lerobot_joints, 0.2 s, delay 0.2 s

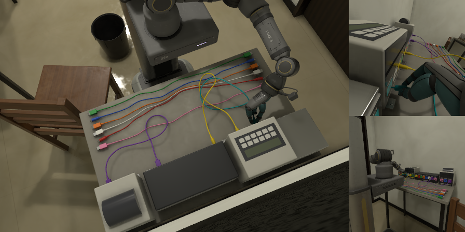R joints -81 95 -79 78 44 66 131, 527 170 54, 53 -10 -84, -20 -98 -1, 0, tips 12 31 104, 13 49 106, 6 38 53. Torso joints 575. Base. Camera 732 -175 974, -34 9 -94, 37 93 -5
{"j1.pos": -80.5, "j2.pos": 94.8, "j3.pos": -79.2, "j4.pos": 78.0, "j5.pos": 44.0, "j6.pos": 65.7, "j7.pos": 130.9, "grip.pos": 0, "thumb_x.pos": 11.9, "thumb_y.pos": 31.0, "thumb_z.pos": 104.4, "index_x.pos": 13.1, "index_y.pos": 48.9, "index_z.pos": 106.1, "middle_x.pos": 5.5, "middle_y.pos": 37.6, "middle_z.pos": 52.5, "t1.pos": 575.1, "forward.pos": 0.0, "left.pos": 0.0, "turn_left.pos": 0.0}

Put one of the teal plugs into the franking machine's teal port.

{"j1.pos": -79.8, "j2.pos": 95.0, "j3.pos": -79.3, "j4.pos": 76.0, "j5.pos": 43.7, "j6.pos": 66.9, "j7.pos": 132.1, "grip.pos": 0, "thumb_x.pos": 15.2, "thumb_y.pos": 56.0, "thumb_z.pos": 93.4, "index_x.pos": 18.3, "index_y.pos": 22.3, "index_z.pos": 92.9, "middle_x.pos": 5.5, "middle_y.pos": 37.7, "middle_z.pos": 53.2, "t1.pos": 575.0, "forward.pos": 0.1, "left.pos": 0.1, "turn_left.pos": 0.0}
